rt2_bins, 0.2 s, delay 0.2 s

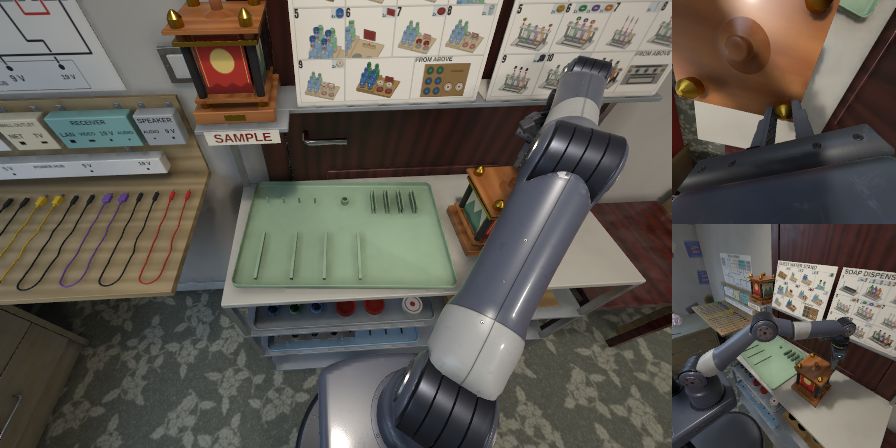R 575 -375 196, 0 0 -100, 83 56 0, 24. Base. Camera 17 148 691, 62 -3 -78, -6 -100 0

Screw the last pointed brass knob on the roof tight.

0 128 128 128 127 128 48 215 128 128 128
